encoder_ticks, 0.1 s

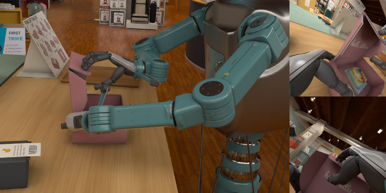R joints 71 4 -91 99 -35 -83 97, 563 108 979, 83 24 -51, 52 0 85, 57, tips 16 13 124, 21 81 125, 4 88 124. L joints 63 44 -67 68 134 -48 4, 575 154 855, -33 -87 -36, -94 26 24, 96, tips 15 12 123, 22 -106 124, 4 -107 125. Torso joints 246. Base. Camera 585 1303 1310, -15 -94 -31, -99 14 6
2857,2094,1011,3172,1645,1099,3147,57,16,13,124,21,81,125,4,88,124,2770,2545,1287,2819,3577,1503,2090,96,15,12,123,22,-106,124,4,-107,125,246,0,0,2048

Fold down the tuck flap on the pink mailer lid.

2846,2094,1010,3184,1643,1088,3139,52,16,15,124,21,79,126,3,84,124,2775,2548,1291,2812,3578,1491,2089,96,15,12,123,22,-106,124,4,-105,125,246,0,0,2048
